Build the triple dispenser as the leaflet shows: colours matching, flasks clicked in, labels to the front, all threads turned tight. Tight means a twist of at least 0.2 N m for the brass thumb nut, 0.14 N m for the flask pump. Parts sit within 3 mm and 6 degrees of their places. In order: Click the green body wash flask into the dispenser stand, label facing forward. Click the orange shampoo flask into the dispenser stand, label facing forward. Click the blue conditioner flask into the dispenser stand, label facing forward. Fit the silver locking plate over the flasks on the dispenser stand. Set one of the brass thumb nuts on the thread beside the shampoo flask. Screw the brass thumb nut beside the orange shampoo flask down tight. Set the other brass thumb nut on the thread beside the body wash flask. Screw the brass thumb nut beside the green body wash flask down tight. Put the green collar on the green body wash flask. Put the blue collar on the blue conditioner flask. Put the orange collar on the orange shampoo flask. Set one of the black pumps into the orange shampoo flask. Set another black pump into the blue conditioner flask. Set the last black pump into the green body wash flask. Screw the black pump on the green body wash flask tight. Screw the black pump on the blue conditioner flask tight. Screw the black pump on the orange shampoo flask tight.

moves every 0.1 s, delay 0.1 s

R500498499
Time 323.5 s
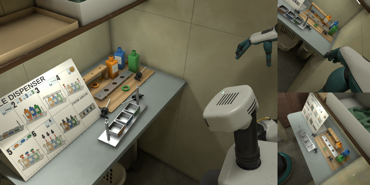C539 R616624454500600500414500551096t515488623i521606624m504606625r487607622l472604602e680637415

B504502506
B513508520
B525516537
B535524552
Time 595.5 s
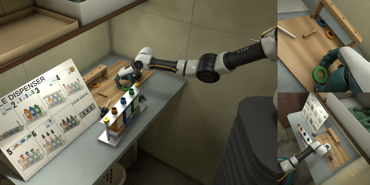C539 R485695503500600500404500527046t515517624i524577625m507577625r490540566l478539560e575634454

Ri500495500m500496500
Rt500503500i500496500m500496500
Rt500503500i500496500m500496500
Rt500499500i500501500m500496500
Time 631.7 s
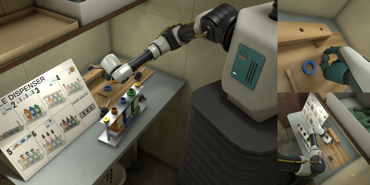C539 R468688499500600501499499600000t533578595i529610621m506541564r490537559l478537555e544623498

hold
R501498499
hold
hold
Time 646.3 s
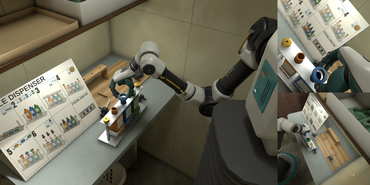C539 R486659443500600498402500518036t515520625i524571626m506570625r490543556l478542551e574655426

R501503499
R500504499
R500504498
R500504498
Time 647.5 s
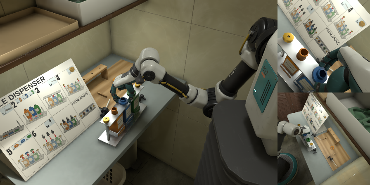C539 R486665443499600498402500518036t515520625i524571626m506570625r490543556l478542551e578656426

R500504499
R500498499
hold
hold
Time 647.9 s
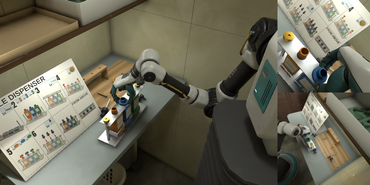C539 R486666443499600498402500518035t515520625i524571626m506570625r490543556l478542551e578656426

hold
hold
hold
Rt500508499i499496499m500497499
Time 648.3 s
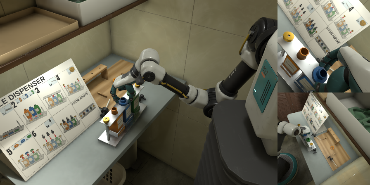C539 R486666443499600498402500518035t515520625i524571626m506570625r490543556l478542551e578656426

Rt500501500i500499500m500499500
Rt500498500i500502500m500502500
Rt500497500i500504500m500504500
Rt500493500i500510500m500508500r500499501l500499501
Rt500493500i500509500m500509500r500499502
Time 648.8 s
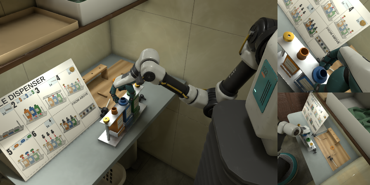C539 R486666443499600498402500518042t515517625i524574626m506574625r490543556l478542551e578656426

Rt500496499r500498506l500499504
Rr500499504l500499503
Rl501499506
Ri500500499r500498503
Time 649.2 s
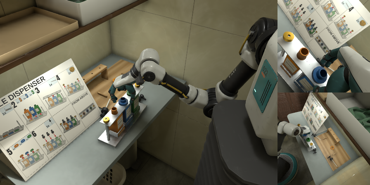C539 R486666443499600498402500518055t515512624i524582626m506581625r490541561l478540554e578656426

Rr500498503l501499504
Rt500500501r500499503l500500502
R501496499l500500501
R501490499r500501501
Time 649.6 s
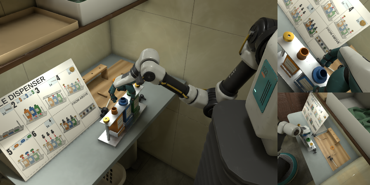C539 R486666443499600498402500518055t515512624i524582625m506581625r490539564l479539559e578656426

R500486499499501499500r500501501
R499486500497505497500r500501501
R499488504495509496500
R497489511494513494500
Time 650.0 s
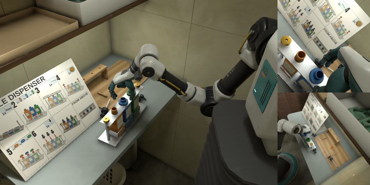C539 R486661443502600495403503523055t515512625i524582625m506581625r490540565l479539559e575655427

R493492522495516494500
R485495537497520497500
R482501549499522500500
R484507554501520502500
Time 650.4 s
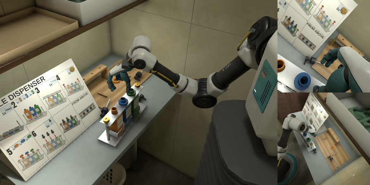C539 R482659455505599487412511546055t515512625i524582625m506581625r490540566l479539559e568651434

R488513556503518503500
R493518555504516503500
R496520554505514503500
R498522555506513503500
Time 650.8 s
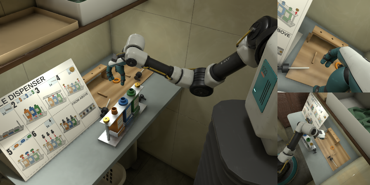C539 R477666479499599489426507567055t515512625i524582625m506581625r490540566l479539559e568646446

R499523555506512504500
R499523554506512504500
R498524553506511503500
R496524549505508502500
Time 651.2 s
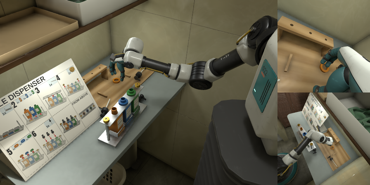C539 R476676503494600497439499579055t515512625i524582625m506581625r490540566l479539559e568642452

R494523542504505500500
R492520531503501498500
R492516518502498497500
R494512507500496496500
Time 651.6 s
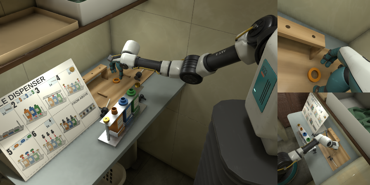C539 R473686519496600501443497582055t515512625i524582625m506581625r490540566l479539559e558635453

R497508501499496496500
hold
R501499498
hold
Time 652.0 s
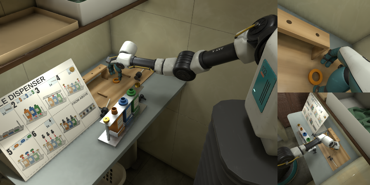C539 R472689521500600499440500580055t515512625i524582625m506581625r490540566l479539559e551630453

hold
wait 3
R502498498
hold
hold
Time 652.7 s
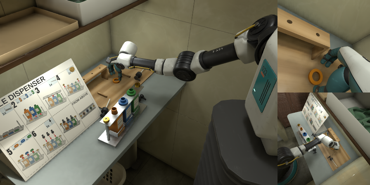C539 R472689520500600500440500580055t515512625i524582625m506581625r490540566l479539559e552631453

hold
R501499499500500499500
R501501499
R500504498
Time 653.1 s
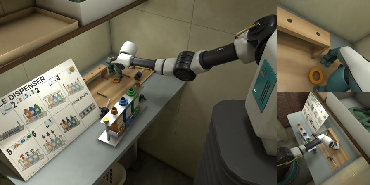C539 R472690520500600500440501580055t515512625i524582625m506581625r490540566l479539559e551631452

R501506498501500500500
R501507499
R502506499
R501504499
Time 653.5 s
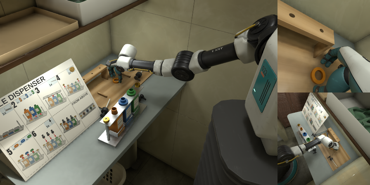C539 R472693520501600500440500580055t515512625i524582625m506581625r490540566l479539559e549630452

R502504498
hold
hold
hold
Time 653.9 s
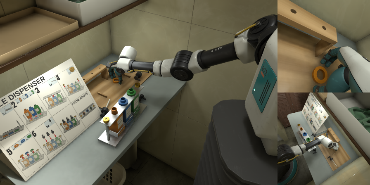C539 R472695520501600500440500580055t515512625i524582625m506581625r490540566l479539559e548629451

Rt500505499i500495500m500495500
hold
Rt500504500i500495500m500495500
Rt500504500i500495500m500495500
Rt500504500m500495500
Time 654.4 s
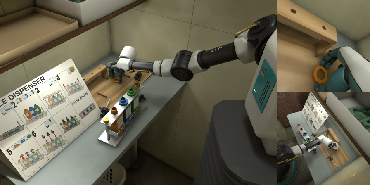C539 R472695520501600500440500580044t515517624i524576625m506576625r490540566l479539559e548629451

Rt500504500i500496500m500495500
Rt500504500i500496500m500495500
Rt500499500m499500500
Rt500503499i499500500m500499499
Rt500508499i499499500m500497499r500500499l500500499
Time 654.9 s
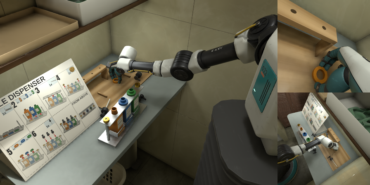C539 R472695520501600500440500580037t515519624i524572625m506571625r490540566l479539559e548629451

Rt501513498i499497499m500495498r500500497l501500497
Rt501511498i500495499
Rt501511498i500494499m500493498r500500497l501500497
Rm500494499r500500497
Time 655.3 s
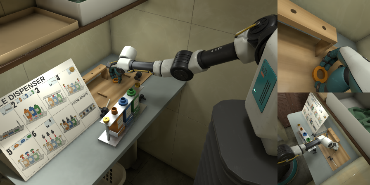C539 R472695520501600500440500580035t515521624i523572625m506571625r490540564l479539557e548629451

Rt500510498l500500498
Rr500500497l500500498
hold
R501494499r499501497l500501498
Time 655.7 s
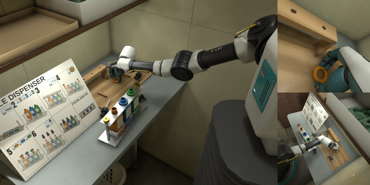C539 R472695520501600500440500580035t515521624i524572625m506570625r491540560l479539554e548629451

R501489499
R503483497501499502500
R507480492503497504500r500501499l500501499
R509477483503495504500
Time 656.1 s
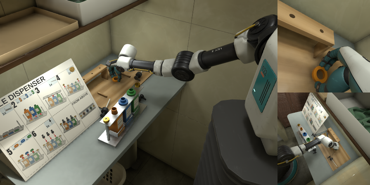C539 R472692520500600501440499580035t515521624i524572625m506570625r490541557l478540552e551631452

R509475469501491502500
R507474457500487499500r500501499l500501499
R505473449499485497500
R503474447498484496500
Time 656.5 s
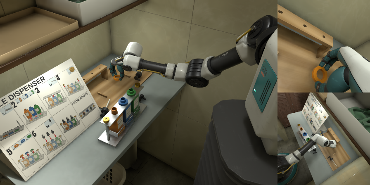C539 R475684511496600504433495574035t515521624i524572625m506570625r490542557l478541552e566640453

R501475447497484496500
R501475447497483497500
R501475446497483497500
R501476447498483497500
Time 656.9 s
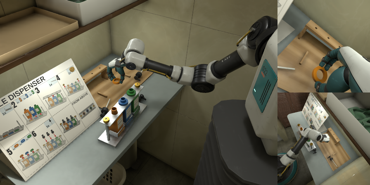C539 R476672487500600501416500554035t515521624i524572625m506570625r490542556l478542551e570644449

R500475446498482498500
R500476446497482498500
R501477445497482498500
R501480444497482499500
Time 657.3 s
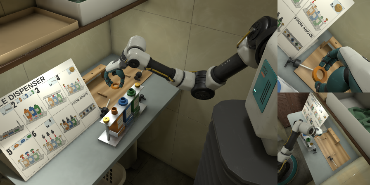C539 R476663465503600499405504532035t515521624i524572625m506570625r490542556l478542551e568648442

R502484444497482500500
R502488446496483501500
R503494451496484502500
R503499460497486503500
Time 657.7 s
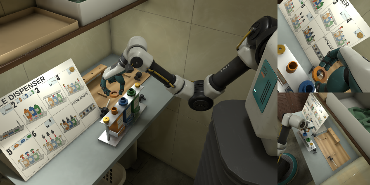C539 R477657442504600496400504506035t515521624i524572625m506570625r490542556l478542551e563651428

R503502469498489503500
R502502480500491502500
R502502487501493501500
R501501492502494501500
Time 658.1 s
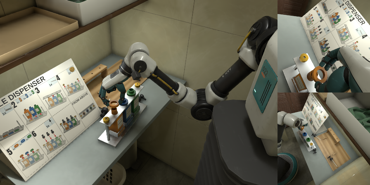C539 R478657429501600494401500489035t515521624i524572625m506570625r490542556l478542551e564653419

R501501495503494501500
R501501497503495501500
hold
hold
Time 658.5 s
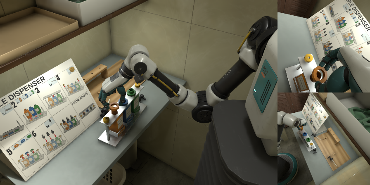C539 R478658427500600498402500481035t515521624i524572625m506570625r490542556l478542551e564653417

hold
hold
hold
R500498499
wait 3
R501499499
R500499499501499500500
R500499499
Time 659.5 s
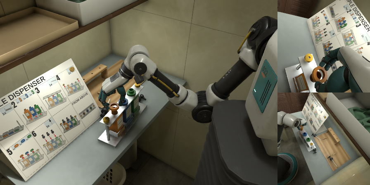C539 R478658427500600498402500481035t515521624i524572625m506570625r490542556l478542551e564653417

R500499499501500501500
R501500499
R501500499501500500500t501511498r500501500
R501501499
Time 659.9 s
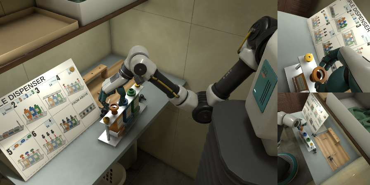C539 R477659427499600500402499480035t515521624i524572625m506570625r490542556l478542551e565653416

R500501498
R500501498
R501502499
R501503499
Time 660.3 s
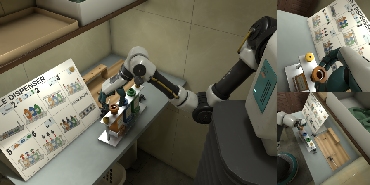C539 R477660427500600500402500480035t515521624i524572625m506570625r490543556l478542551e565653416

R501504499
R501504499
R501504499
R501504499
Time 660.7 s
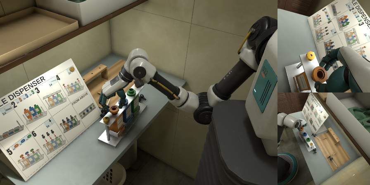C539 R477662427500600500402500480035t515521624i524572625m506570625r490543556l478542551e566654416

R500504499
R500504499
R501503499
R501503499
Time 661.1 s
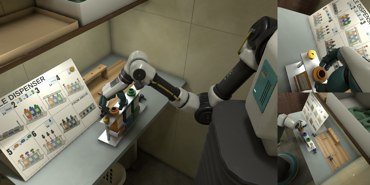C539 R477665427500600500402500480035t515521624i524572625m506570625r490543556l478542551e567654416

R501504499
R501504499
R500504499
R500499499
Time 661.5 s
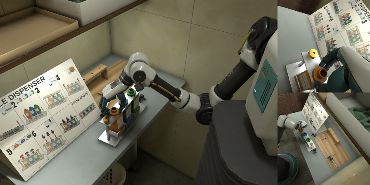C539 R477666428500600500402500480035t515521624i524572625m506570625r490543556l478542551e568655415

hold
R500499499
hold
hold
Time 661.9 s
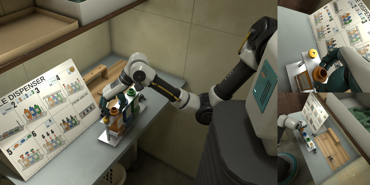C539 R477666428500600500402500480035t515521624i524572625m506570625r490543556l478542551e568655416

hold
Rt501507499i500497500m500496499
Rt500502500i500499500m500499500
Rt500498500i500501500m500502500
Rt500497500i500504500m500504500
Rt500494500i500506500m500508500r500499501l500500501
Rt500494500i500506500r500497503l501498503
Rt500494500i500505500r500498506l501498506
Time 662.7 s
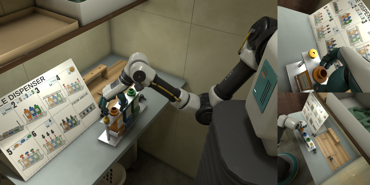C539 R477666428500600500402500480043t516518624i524576625m506575625r490543556l478542551e568655415

Rt500498500i499503500m500501500r500499506l500499503
Rt500501500i499503500r500500503l501498503
Rr500500502l501499503
R501497499i500501500r500500502l501499503
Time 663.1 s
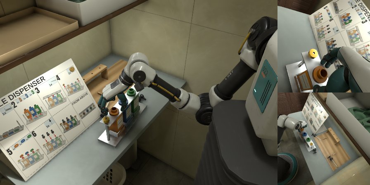C539 R477666427500600500402500480051t515514624i523580625m506579625r490540563l479539557e568655415

R501493499l500500502
R500490499i500498500r500500502
R500488499l500500501
R500488498
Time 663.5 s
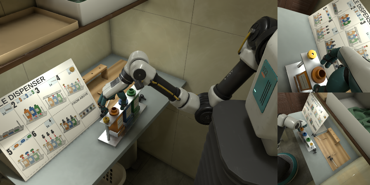C539 R477664428500600500402500480050t515514624i523580625m506579625r490540565l479539559e567654416

hold
hold
R501498499
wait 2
Rt499496501i499505501m500493497
Rt500487501i497515501m499478485
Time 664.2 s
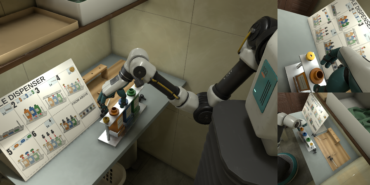C539 R477662427500600500402500480050t515514624i523579625m506579625r490540566l479539560e566654416

Rt500479500i495520500m499468466
Rt500479498i494519497m500475460
R501499499i495511497m501488471
Rm501497488
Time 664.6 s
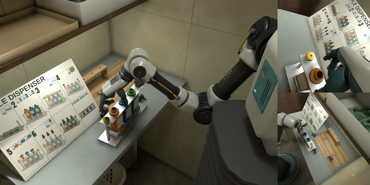C539 R477662427500600500402500480065t515493625i518601625m505546591r490540566l479539560e566654416

Rm500499494
Rm500501495
hold
hold
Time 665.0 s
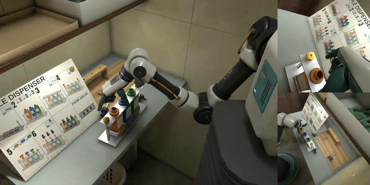C539 R477662427500600500402500480071t515488623i515606624m506543576r490540566l479539560e566654416

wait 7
R501493508503501500500t500502500i500496501
R502488518506503499500t500511501i500482502
R504485531509504498500t500515501
R506486540512504498500t500514500i500487500
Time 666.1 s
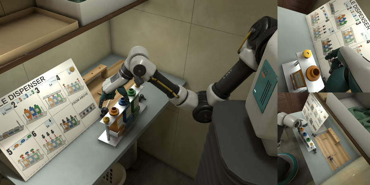C539 R478660431500600504402501482064t515493624i515598625m506544574r490540566l479539560e565653418

R507491549514505499500t500512500i500489500
R509497553514505500500t500512500i500495500
R511503555513506501500t500507500i500495500
R511507554511506503500t500504500i500497500
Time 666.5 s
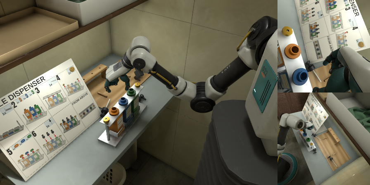C539 R481656452503597522401506489038t515510624i515582626m506544574r490540566l479539560e566651431

R513512554510508503500t500501500
R515515553510509503500t500506500i500493500m500500498r500500499l500501498
R516518551509509504500t500501500i500498500m500499500r499500500l500501500
R517519551507509504500i500501500m500500501r500500501
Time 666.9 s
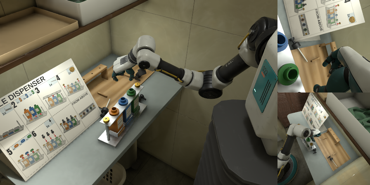C539 R486661476503593536400503501031t515515624i515577626m506544574r490540566l479539559e579648447

R517520551506510505500m500500501r500500501l500500501
R518521551506511505500
R518522550506511505500
R518522549506511505500
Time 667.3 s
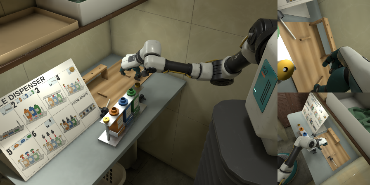C539 R493670498503590544401496515031t515515624i515578626m506544574r490540566l478540560e592643460

R516524546506511505500
R514524542505512505500
R511522533504512505500
R507518522503512504500
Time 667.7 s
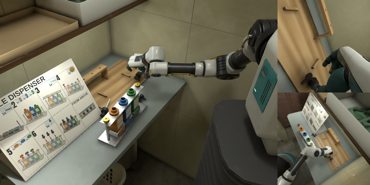C539 R501680518505587549406488531031t515515624i515578626m506544574r490540566l478540560e598640464

R503514512503510503500
R501510507502508502500
R500505502
R500501500
